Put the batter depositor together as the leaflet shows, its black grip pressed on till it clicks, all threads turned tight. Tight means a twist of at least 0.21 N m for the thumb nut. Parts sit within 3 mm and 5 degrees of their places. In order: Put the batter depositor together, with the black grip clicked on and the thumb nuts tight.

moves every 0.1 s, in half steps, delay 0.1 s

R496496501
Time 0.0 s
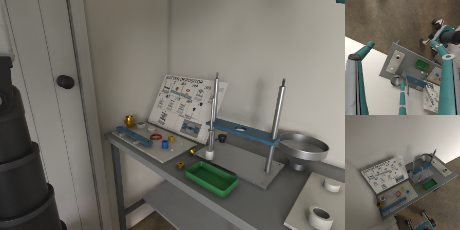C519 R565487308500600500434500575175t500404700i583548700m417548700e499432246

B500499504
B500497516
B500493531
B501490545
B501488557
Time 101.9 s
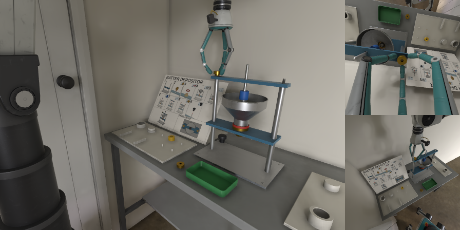C519 R542519437500600500443500582037t500475700i521512699m478512700e556433347

R498498498500356500500
R496498497500356498500
R496498499500356498500
R496498499500356498500e502506498
R498496500500356500500
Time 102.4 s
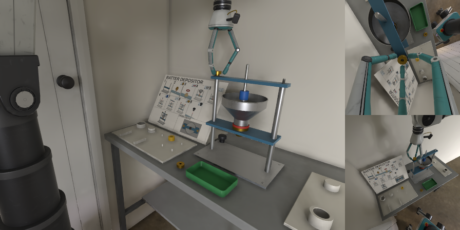C519 R542520437500600500400500495037t500475700i521512699m478512700e556434346

R498496500500356500500
R496498497500356500500e500504498
R496498497500356498500
R496496497500356498500
R496496499500356498500e500502498
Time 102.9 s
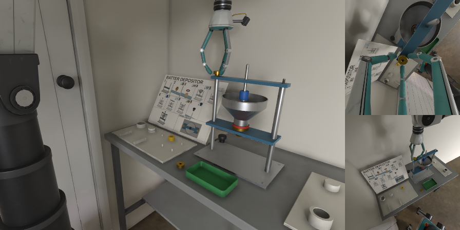C519 R542519437500600500450500413037t500475700i521512699m478512700e556435346

R498496500500364500500
R498496500500402500500
R496498499500444500500
R496498497
hold
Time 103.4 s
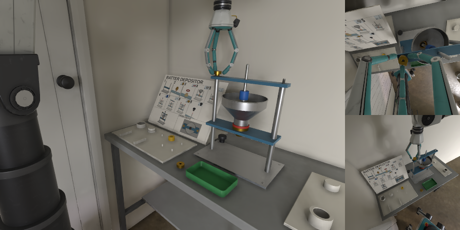C519 R542519437500600500511500401037t500475700i521512699m478512700e556435346

hold
hold
R498498498t500505500i496498500m505498500
R498500498500502500500
R498500498500504500500t500505500m505497500
R498500498500510500500t500505500i496498500m504497500
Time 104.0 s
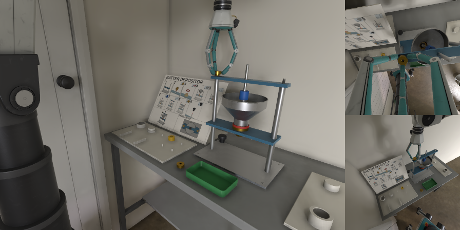C519 R542520436500600500511500401028t500480700i518510699m483510700e556435346

R496498497500546500500m500499500
R496498497500586500500t500503499i496498499m505497498e501500496
R496498497500618500500t500510497i488494496m514492495
R498498498500634500500t500512495i484492494m517490493e500496498
R498498500500640500500t500513495m516490494
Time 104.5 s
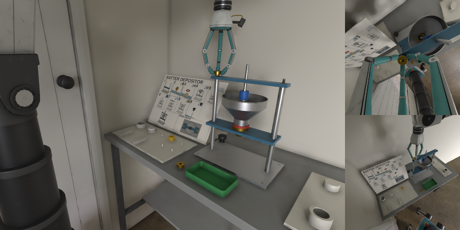C519 R542520436500600500456500410025t500481699i517509699m485510699e556435346

R498498500500644500500t500512496
R496498497500644500500t500513496i484492494m516489494e498494498
R496496497500644500500i483492494
R496496497500644500500
R496496499500644500500
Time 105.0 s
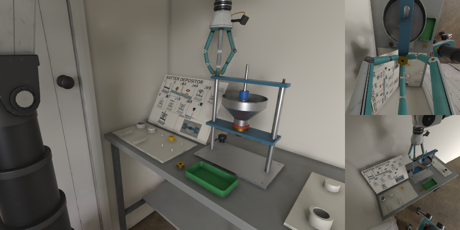C519 R542520436500600500401500488024t500482699i516509699m484509699e556434346

R496496499500644500500e500496500
R496496499500644500500
R496496499500644500500
R496498499500644500500e500498498
R496496499500644500500
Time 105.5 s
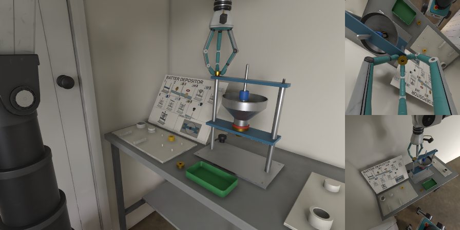C519 R542520436500600500436500577024t500482699i516509699m484509699e556434346

R496496499500644500500
R496498499500644500500e500500498
R496498499502644500500
R496496499502644500500e500496498
R496496499502644500500
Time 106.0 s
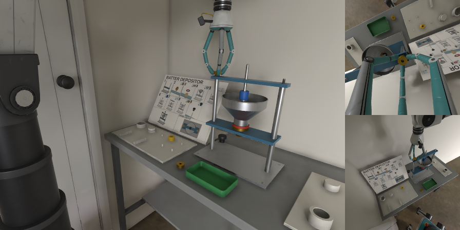C519 R542520436500600501531499595024t500482699i516509699m484509699e556433346

R496496499500644502500e498492500
R496498499500644502500
R498496500500646500500
R498496500500646500500e500498498
R498496500500644500500
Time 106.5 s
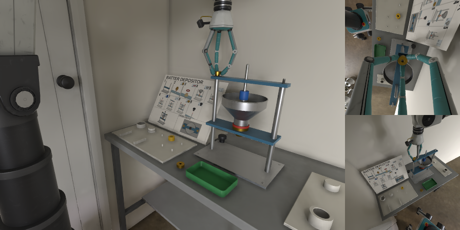C519 R542520436500600500597500525024t500482699i516509699m484509699e555432346

R498498500500644500500
R496498499500644500500e500498498
R498496500500638500500
R498496500502600500500i483491493m518489493
Rt500512496i484492494m517489493
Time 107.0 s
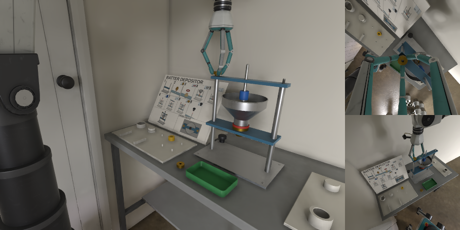C519 R542520436500600500577500436024t500482699i516509699m484509699e555431347

hold
R496496499500508500500
hold
hold
hold
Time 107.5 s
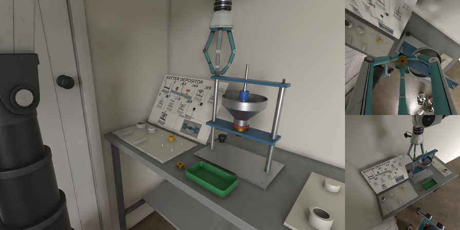C519 R542520436500600500570500428024t500482699i516509699m484509699e555431346

R496496499500498498500t500506498i492496497m509495497
R496496499500490498500t500500501i499500500m500500501
R496496499500454498500t500499500i501500500m499500500e500500498
R498498498500414500500t500498500i501500500m499501500
R498498498500380500500t500498499i502500500m499501499
R498498498500366500500t500497500i503501500m499502500e501504496
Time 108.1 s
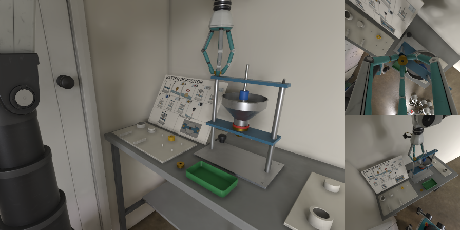C519 R542520436500600500587500451029t500480699i518511699m481510700e556432346

R496498497500360500500t500497500m498502500
R496498499500358500500i502501500m497502500
R496498499500356500500t500498500i502501500e500502498
R498498500500356498500
R498496498500356498500t500499501
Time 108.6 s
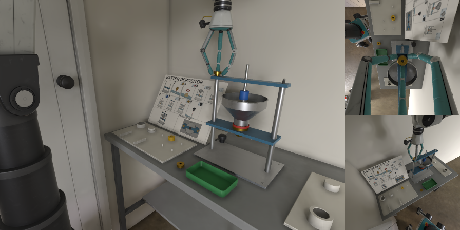C519 R542520436500600500589500545036t500476699i521512699m478513700e556432346

R496496497500356498500
R496498497500356500500e502508498
R496498499498356500500
R496498499500356500500e500500500
R496498499500356498500
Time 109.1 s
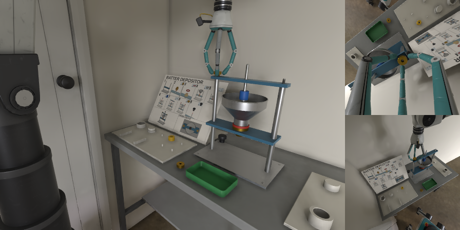C519 R542520436500600500510500600037t500475700i522512699m478513700e556433346

R496496499500356498500
R496496497500356498500e500502498
R496498497500356498500
R498498500500356500500
R498498500500356500500
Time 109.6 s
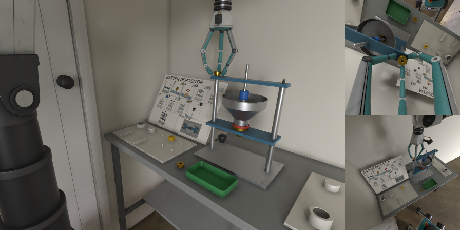C519 R542520436500600501421500562037t500475700i522512699m478513700e556434346

R498496500498356498500e500502502
R496496499500356498500
R496496499500356498500
R496496497500356500500e501502496
R496498497500356500500
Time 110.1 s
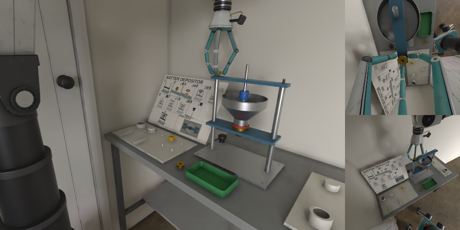C519 R542520436500600500406500467037t500475700i522512699m478513700e556434346

R496498499500356498500
R496496499500356498500
R496496499500356498500e500502498
R498498498500364500500
R498498500500402500500
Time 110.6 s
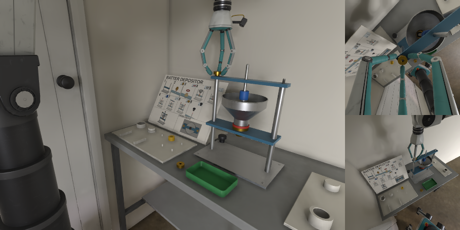C519 R542520436500600500477500403037t500475700i522512699m478513700e556435346

R498498498500444500500
hold
hold
hold
R496498499
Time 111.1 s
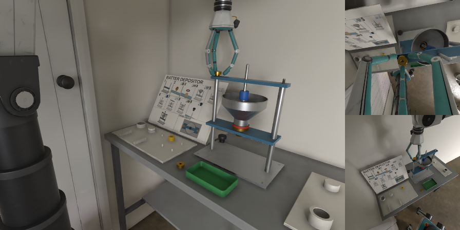C519 R542520436500600500511500401037t500475700i522512699m478513700e556435346

Rt500506500i496498501m504497500
R494498499500502500500
Rt500506500i496498500m504497500
R496496499500504500500t500501500i495497500m504498500
R496496497500526500500t500506498i493496498m506497498
R496498497500566500500t500513495i484491494m514492494
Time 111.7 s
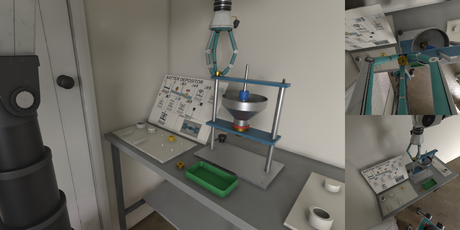C519 R542520436500600500509500400028t500480700i518510700m483510700e556435346

R496498497500604500500t500520493i477487490m522487491e500496498
R496496497500628500500t500518494m520487492
R496496497500638500500t500519493i475488490m520486491
R496496497500642500500
R496496497500642500500i475489490m520485491e500498500
